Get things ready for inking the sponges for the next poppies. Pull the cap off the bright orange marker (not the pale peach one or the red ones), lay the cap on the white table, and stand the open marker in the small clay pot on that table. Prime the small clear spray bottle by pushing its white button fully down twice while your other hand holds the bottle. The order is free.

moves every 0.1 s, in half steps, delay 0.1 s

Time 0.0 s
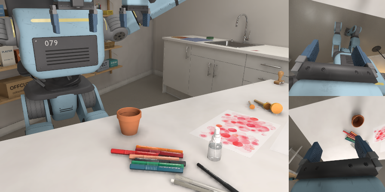C521 R450517429500600500585500552094e353487413 L491518508500600500415500448094e555475584

hold
R503504499502502501500 L503506490500498500500
R503508497503508503500 L507514477500494500500
R508516494506516506500 L514530456500490500500
R511524493511522510500 L524544434500486500500e498504453
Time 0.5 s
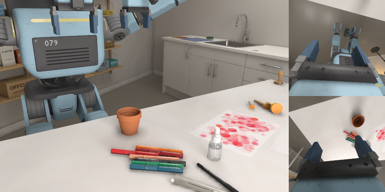C521 R451519429498600503589501547094e354487413 L492521503500600500417500444094e555475580

R514530490513528513500 L529552419500482500500e498504442
R514530490513530513500 L530554415500480500500e498508436
R515530492513528513500 L530556415500480500500e496510436
R515530492513530513500 L530558415498480499500e494512435
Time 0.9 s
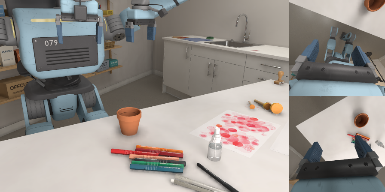C521 R454525427490598514596506527094e360491413 L499533484500600501426500433094e554477567

R515530492515530511500 L530556415498480499500e492516434
R516530490515528511500 L528556413498480499500e490518434
R514530490513528513500 L528556413498480499500e489522431
R515528492513530513500 L530556415498482499460e486524432
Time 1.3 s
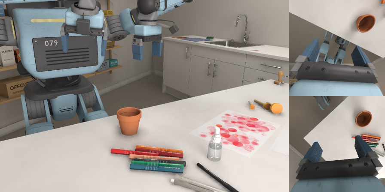C521 R458532425485595528599514506094e364495413 L505545465500600500437500422094e552481552

R517528493513530513500 L529558417498482499460e484526432
R515528492513528513500 L529560417498480499460e484532434
R515528492513528511500 L529562419498480499460e482536433
R515528492513528511500 L527566418500482500460e478538432
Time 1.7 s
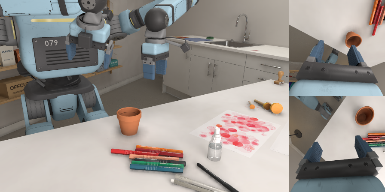C521 R461538423484590541596523485094e368500412 L511559447500600500449500414050e548488537

R515526492513526511500 L527564418500482500474
R515528492511526512500 L529564419498482499500
R516528490511528512500 L529564419498482499500
R517526493513528511500 L528564421498482499500
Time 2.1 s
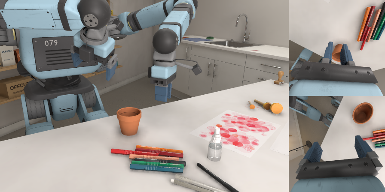C521 R465544421486584552589534469094e372505412 L517573430500600501461501408024e542499522

R515526492513526511500 L526562420498482499500
R515526492511526510500 L525562424498482499500
R515520492510524509500 L522558433498484499500
R513518494508518507500 L518554445498486499500
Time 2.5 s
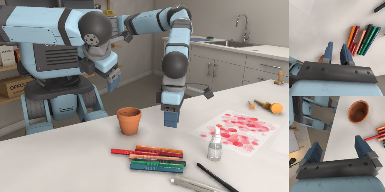C521 R468550420491578562578544456094e374510412 L522587414499600501473501404024e534512509

R508514496506514506500 L514542458498490499500
R505508497505510504500 L509530471498494499500
L505516485
hold
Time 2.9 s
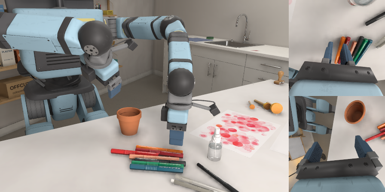C521 R469552419493575565573548452094e375512412 L525594407500600500478500402024e528519503

R499500502
hold
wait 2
L500502500
L501506498
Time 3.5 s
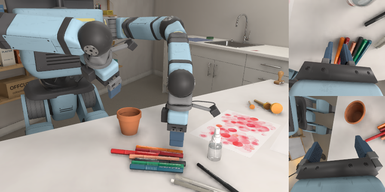C521 R469552419493575565573548452094e375512412 L525594407500600500478500402024e528519503

L501510498
L501512498500498500500e495502496
L501510498e494500494
R500500500 L498508499
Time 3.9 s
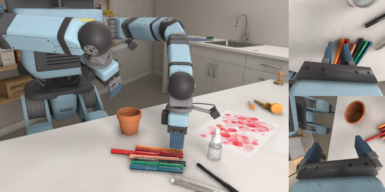C521 R469552419493575565573548452094e375513412 L525596406500600500479500402024e527520502

L498508499
L500508500
L500506500
L502506501
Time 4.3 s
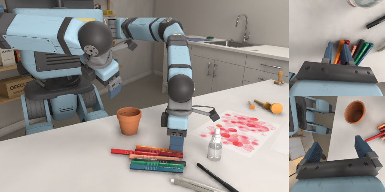C521 R469552419493575565573548452094e375513412 L525598406500600500479500402024e527521502

L500506500
L500506500
L500506500
L500508500
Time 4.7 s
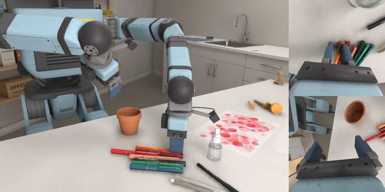C521 R469552419493576565573548452094e375512412 L525598406500600500479500402024e527522502

L500502500
hold
hold
hold
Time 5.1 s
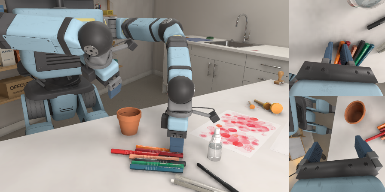C521 R469552419493575565573548452094e375513412 L525598406500600500479500402024e527522502

hold
hold
L499504502
L501504504
L503506511
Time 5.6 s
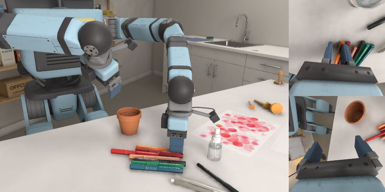C521 R469552419493575565573548452094e375512412 L525598407500600500479500402025e527521502

L503506516
L504506520
L506506521
L505506518
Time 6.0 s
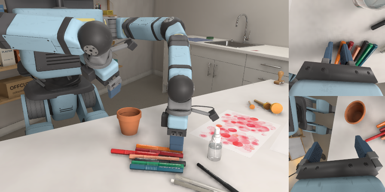C521 R469552419493575565573548452094e375513412 L525598410500600499479499402025e531520505

L504504514
L504498508
L502492501
L496490486
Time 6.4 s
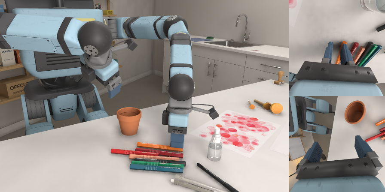C521 R469552419493575565573548452094e375513412 L526598412500600500479500402024e532519507

L492494474
L494498479
hold
hold
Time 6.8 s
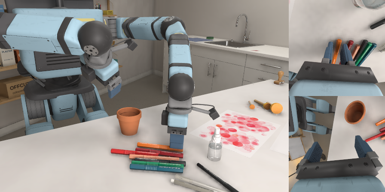C521 R469552419493575565573548452094e375512412 L525597408500600500479500402024e529520504

hold
L500500500
hold
hold
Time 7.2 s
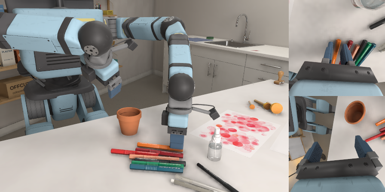C521 R469552419493575565573548452094e375512412 L525597408500600500479500402024e529520504

hold
L500504500
L500510500
L501514498
L501516498
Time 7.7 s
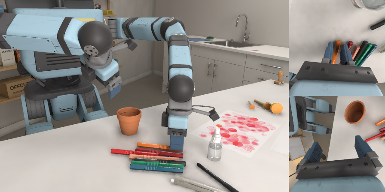C521 R469552419493575565573548452094e375513412 L525599408500600500479500402024e529521503

L501514498
L501510498
hold
hold
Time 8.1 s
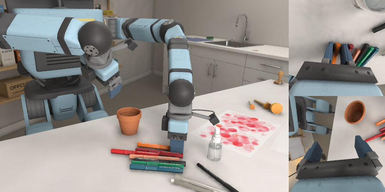C521 R469552419493575565573548452094e375513412 L525601408500600500479500402024e528523503

L499500502500502500476
hold
hold
hold
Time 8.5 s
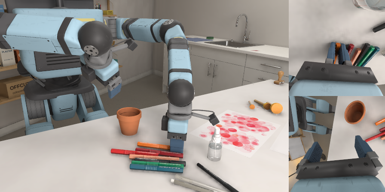C521 R469552419493575565573548452094e375513412 L525601408500600500478500402013e528523503

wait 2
R503504499502502501500 L501490498
R505508497503506503500 L501478498
R508514496504512506500 L498460499498500499500
R510518495508518507460 L491446501495500496500
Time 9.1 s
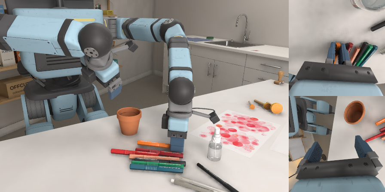C521 R470553419494574567571550450094e376514412 L525598408500600500478500402013e529520504

R513522494510522509460 L477438505487504494500
R515524492511526510460 L464436507481506494500
R518528491513528511500 L455436510475508492500e522426537
R518528491513528513460 L448438512470510488500
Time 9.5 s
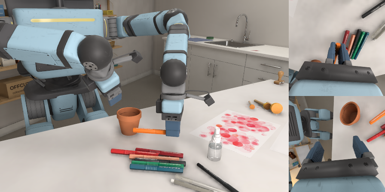C521 R473558417502568573557559443062e377519412 L519584409504599488475490404013e534506510

R518528491513528513476 L447446514470510488500
R518528489513528511500 L447458514470510490500
R521530488513528511500 L448476512470510490500
R520528490513528513500 L446490512470510488500
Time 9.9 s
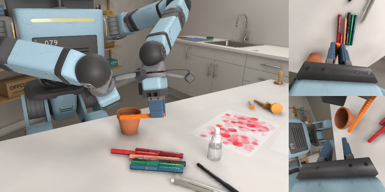C521 R477564415512561578539570440030e378525412 L508573412511593464466470411013e535493516

R518526489511528512500 L448496512470508488500
R516524490511526510500 L451498514472508489500e500488506
R513518494508520507500 L463500511479508493500e509508505
R509514497504512506500 L477502505487504496500e510514503
